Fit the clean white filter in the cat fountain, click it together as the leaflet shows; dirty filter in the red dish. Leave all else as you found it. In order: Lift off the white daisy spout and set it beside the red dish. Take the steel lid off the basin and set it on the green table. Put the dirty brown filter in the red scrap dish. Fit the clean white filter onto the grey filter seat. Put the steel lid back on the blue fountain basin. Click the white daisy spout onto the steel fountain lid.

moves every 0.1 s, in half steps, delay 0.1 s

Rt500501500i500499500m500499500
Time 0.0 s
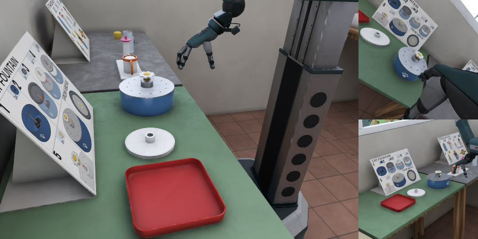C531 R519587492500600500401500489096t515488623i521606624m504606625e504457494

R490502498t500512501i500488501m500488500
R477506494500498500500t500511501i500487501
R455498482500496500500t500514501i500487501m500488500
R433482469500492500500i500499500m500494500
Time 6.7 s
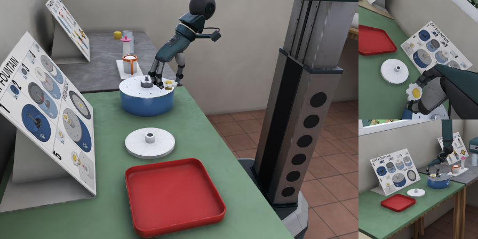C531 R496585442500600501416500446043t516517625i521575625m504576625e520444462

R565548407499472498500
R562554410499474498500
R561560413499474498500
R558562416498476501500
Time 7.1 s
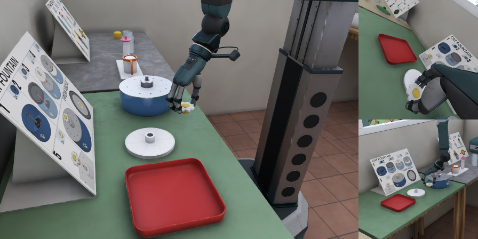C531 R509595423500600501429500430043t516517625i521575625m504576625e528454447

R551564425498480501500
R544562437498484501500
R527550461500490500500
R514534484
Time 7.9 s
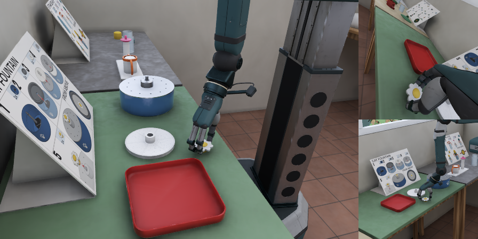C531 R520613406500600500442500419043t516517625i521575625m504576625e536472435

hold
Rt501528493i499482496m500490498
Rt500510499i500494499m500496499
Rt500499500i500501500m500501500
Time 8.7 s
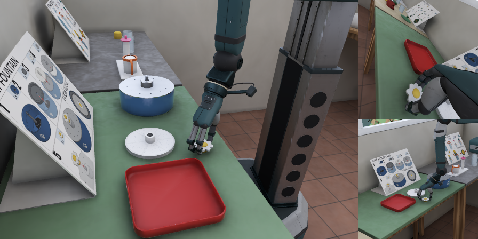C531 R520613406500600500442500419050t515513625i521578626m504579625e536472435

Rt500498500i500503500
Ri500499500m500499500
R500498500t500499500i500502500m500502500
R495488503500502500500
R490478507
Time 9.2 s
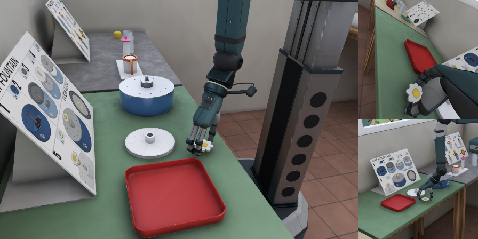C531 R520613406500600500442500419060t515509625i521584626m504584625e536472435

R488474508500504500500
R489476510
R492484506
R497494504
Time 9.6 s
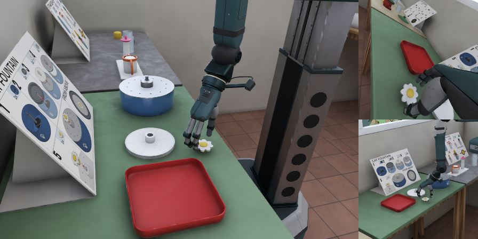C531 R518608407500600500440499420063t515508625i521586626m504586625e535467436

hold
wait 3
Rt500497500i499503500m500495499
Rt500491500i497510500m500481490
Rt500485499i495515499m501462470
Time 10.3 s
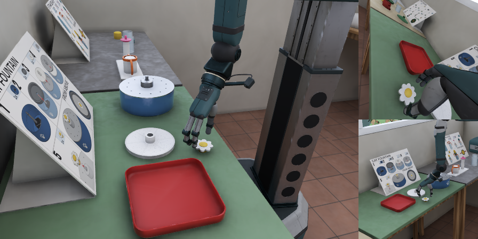C531 R518607408500600500440500420064t515507625i521587626m504585625e535466436

Rt500484498i495514498m502465455
Rt500488498i497510498m502479461
Rm501494479
Rm501499493
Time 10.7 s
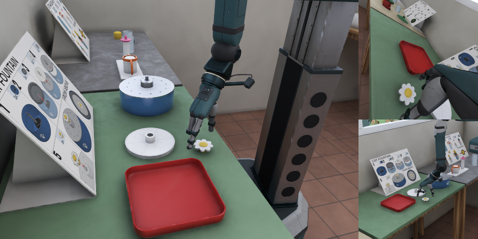C531 R518607408500600500440500420069t515490623i516604624m505545582e535466436

Rm500500498
hold
R498498501499502498500t500511502i499494502
R496494509496506497500t500517502i499488502
R493490517495512498500t500515501
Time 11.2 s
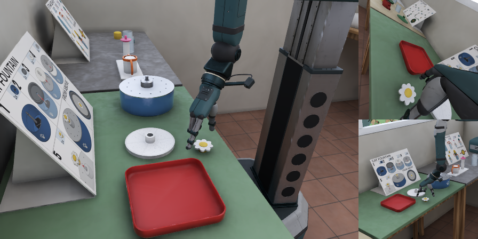C531 R518607408500600500439500421069t515490623i516605624m506544575e535466437

R486484530489520496500t500510500i500488500
R482478540486526494500t500509499i500491499
R479474547484530495500i500490500
R478474549484532495500t500506500i500498500m500500499
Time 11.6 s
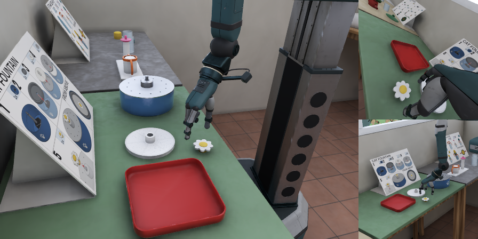C531 R516604413502600493429496429044t515507625i515588626m506544575e532464439

R477476548483532493500t501517499i501487500m500500497
R479476547483532493500t500504500i500495500m500500499
R478478549484530495500t500513498i501484498m500500498
R478480549482530496500t500492501i500505500m500500502
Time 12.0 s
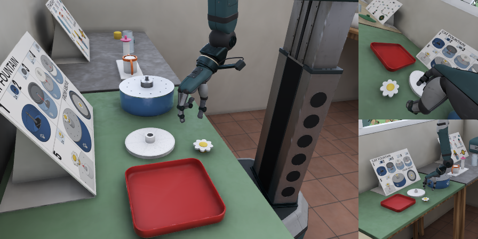C531 R511598422504598480415492448026t516520624i515578626m506544573e526462445

R478480549482530496500t500492501
R480480548482530496500t500490501
R478482549482532496500
R479484551480532497500
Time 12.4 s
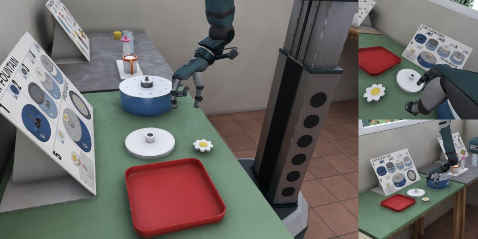C531 R507594431501594467405490469035t515513625i515582626m506544574e521461451

R479484551480530497500
R481486550481530498500
R481486550481530498500
R479488551481530498500
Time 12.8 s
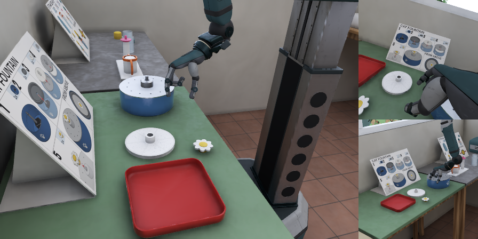C531 R503590441494589455401490492036t515512625i515582626m506544575e516462459

R477488552481530498500
R478490554479530499500
R479490556479532499500
R477490557479530499500
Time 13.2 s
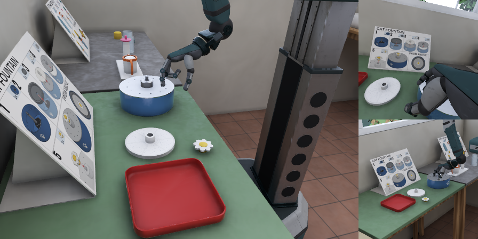C531 R498587451485582445401492515036t515512625i515582626m506544575e511464467

R474490560482530500500
R475492565483532502500
R473494570483532502500
R470496574483532502500
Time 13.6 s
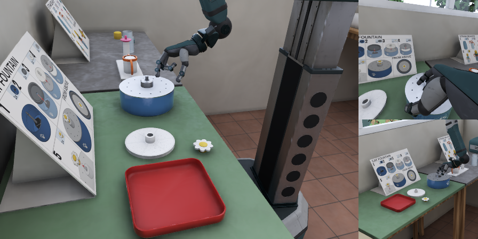C531 R493585463472574439407495537036t515512625i515582626m506544575e506467477

R467498580486534503500
R465500581488532504500
R470500569490526503500
R479500551494518501500
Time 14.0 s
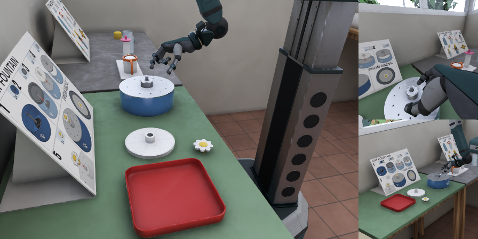C531 R486584478456566439418499558036t515512625i515582626m506544575e502469490

R489500528498510501500
hold
hold
hold
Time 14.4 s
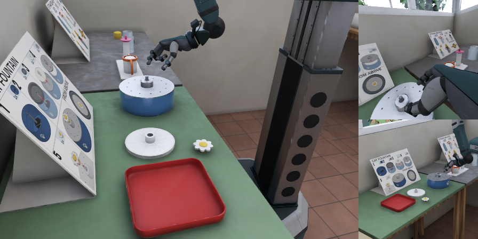C531 R483584485451564441423500564036t515512625i515582626m506544575e502470496

hold
hold
hold
R500502500
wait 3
R491510487500496500500
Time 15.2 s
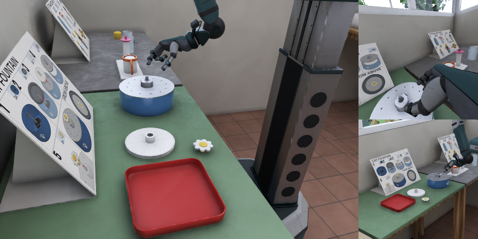C531 R483584485451564441423500564036t515512625i515582626m506544575e502470496

R481524472500494500500
R470536459500490500500
R467540456500490500500t500506500i500495500
R475538464500492500500
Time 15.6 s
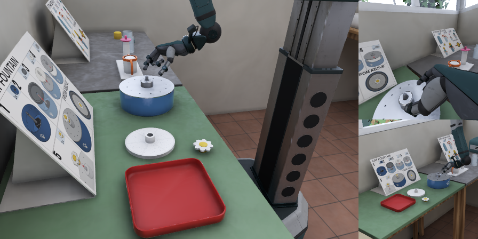C531 R479589480453564439421500561036t515512625i515582626m506544575e502473492

R485532479i500495500
R493520490500498500500t500504500i500495500
Rt500504500i500495500
Rt500504500i500494500
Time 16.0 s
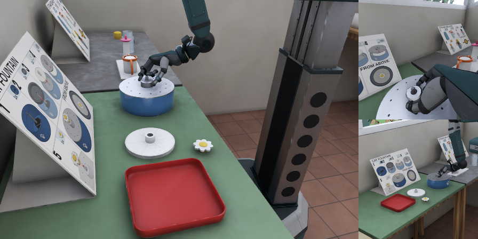C531 R476595474456564437418500558028t515517625i515577626m506544575e502479489

Rt500499500i500494500
Rt500503499i500496499
Rt501511498i501490498m500500497
Rt501519496i502485496
Rt501520496i502483496m500500497
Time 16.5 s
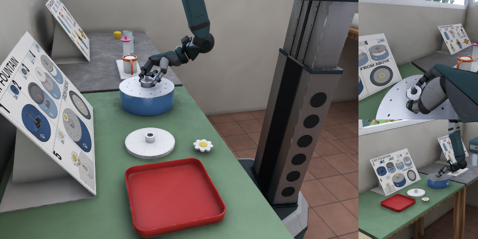C531 R476596474456564437418500558024t515519624i515572625m506544573e502479489

R501496502t501520496i502482496m500500497
R501482502m500500497
R500466500i502482495m500500497
R500452500t502519496i502481495m500500497
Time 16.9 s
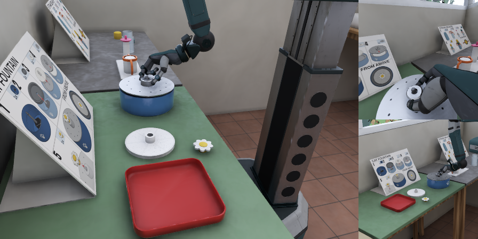C531 R476593474456564437418500558023t515520624i516572626m506544569e502477489

R500442500
R500446500m500500497
R500456500
R502476499m500500497
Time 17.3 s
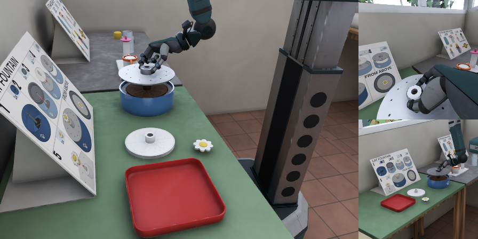C531 R476583475456564438418500558023t515520624i515572625m506544566e503467489

R499490498
R499498498
Rt503519496m500501499
R504498500
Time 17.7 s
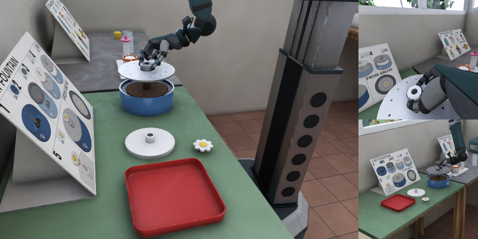C531 R476581474456564437418500558023t515520624i515572625m506544564e503463489

R518494504
R536488509
R564478510
R587474507500498500500
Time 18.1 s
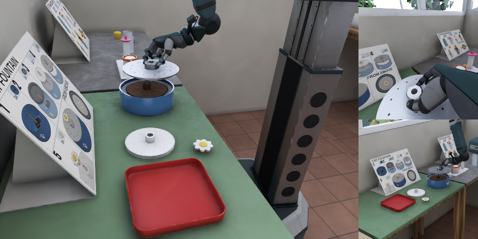C531 R481579476456564438418500558023t515520624i515572625m506545563e503463489

R602474497500494500500
R604478483498490501500
R600484467498482501500
R594492452500476500500
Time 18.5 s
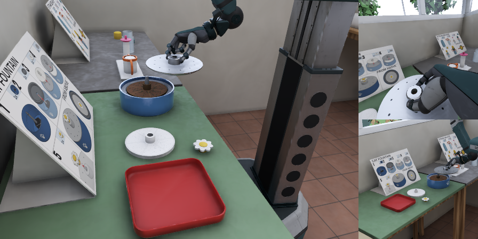C531 R501574474459564435416500554023t515520624i515572625m506545563e504466486

R586500440500470500500
R577510431498468501500
R561530426498468501500
R541552425499470498500
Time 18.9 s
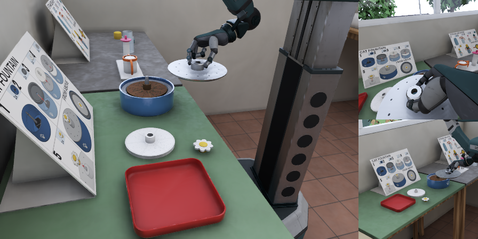C531 R519575462473564428406500535023t515520624i515572625m506545563e508474470

R514574435499476498500
R492586445500484500500
R476592456500492500500
R468592463500496500500
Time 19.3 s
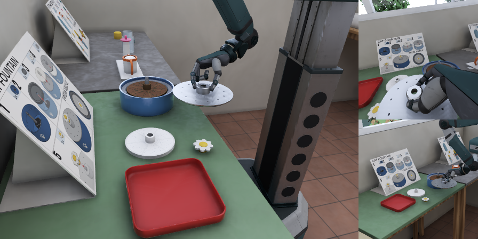C531 R521591449484564425402500521023t515520624i515572625m506545563e515485457

R467586470500498500500
R475574477502498499500
R486552489
R495532498
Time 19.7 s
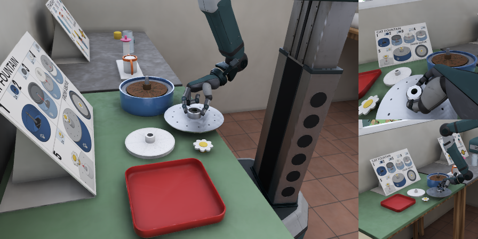C531 R515608443486564424402500519023t515520624i515572625m506545563e518497456

R499514503
hold
hold
hold
R500500500t501510498i501491498
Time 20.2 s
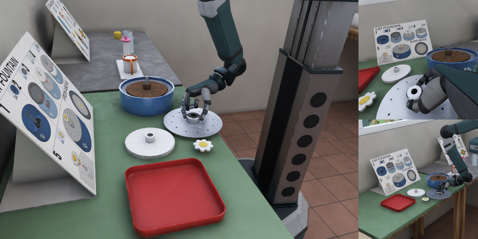C531 R515611443486564425402500519024t515520624i515572625m506545563e519500457

Rt500499500i500499500
Rt500498500i500502500
Rt500496500i500504500
Rt500496500i500505500m500499503
R499496503t500499500i500502500m500499505
R500482509500502500500t500496500i500505500m500500506
R500460518498504501500t500502500i500499500m500500509
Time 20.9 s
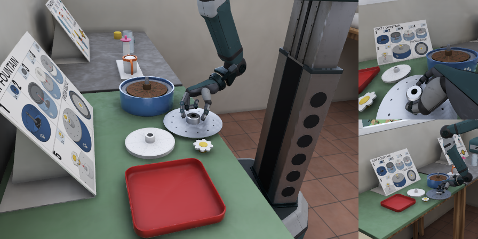C531 R515611443486564425402500519030t515515625i515577625m506544566e518500457

R497430524498508501500t500507499i500494499m500500506
R489408528497510499500t500504500i500497500m500500504
R476402537496516500500t500507499i500494499m500500501
R464410548496520502500t500499500i500501500
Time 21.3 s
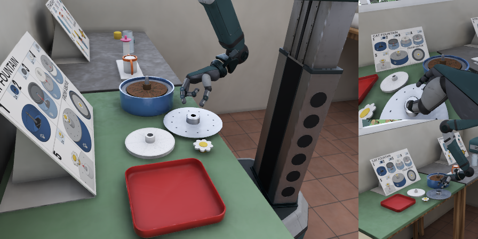C531 R514598448482564425403500524025t515519624i515574625m506544574e514490459

R449438564495528503500
R437468579495532503500
R432490586496534502500
R429500590498534501500
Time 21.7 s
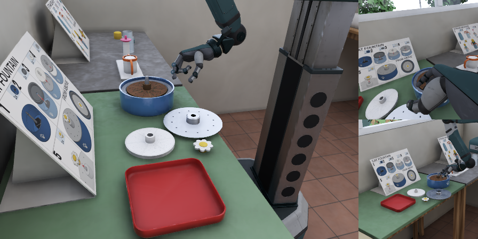C531 R503584460467561428409500541025t515519624i515575625m506544574e507478472

R429506590496534502500
R432510586496530502500
R446516570498522501500
R465520549500514500500
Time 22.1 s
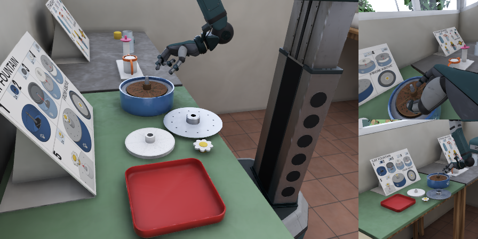C531 R489585478451559436421501561026t515518624i515575625m506544574e502476489

R482514527502508499500
hold
hold
R501500502
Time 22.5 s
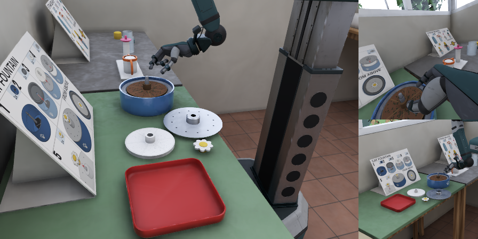C531 R483588484447559439425501566026t515518624i515575625m506544574e501477495

hold
hold
R489512488500496500500
R480524474500494500500
R469536462500490500500
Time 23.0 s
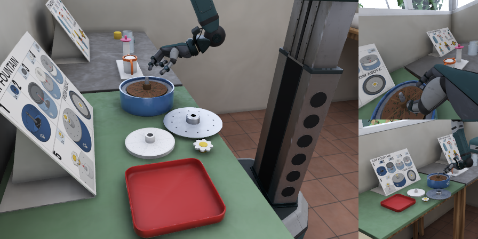C531 R482589483448559439424500565026t515518624i515575625m506544574e501477495

R468542458501490502500t500504500i500496500
R473540464500492500500
R485532479500496500500t500504500
R493518490500498500500t500503500i500496500
